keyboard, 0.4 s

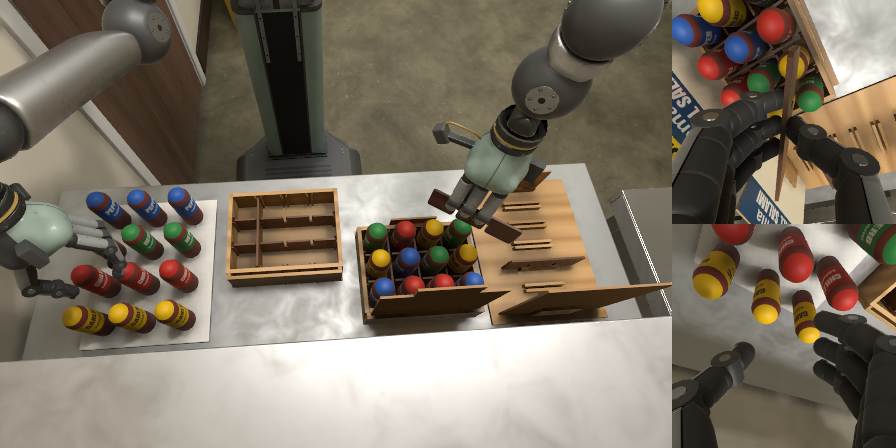R -355 556 154, 19 96 -21, 75 -1 66, 48, tips 0 -33 145, 23 32 146, 0 32 146, -23 32 146. L 217 551 268, -8 99 -15, 49 17 85, 0, tips 0 9 144, 23 -7 147, 0 -7 147, -23 -7 146. Base. Camera 769, 1 92 39, 100 -1 0

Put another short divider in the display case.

L> a93 f5 s7 e21
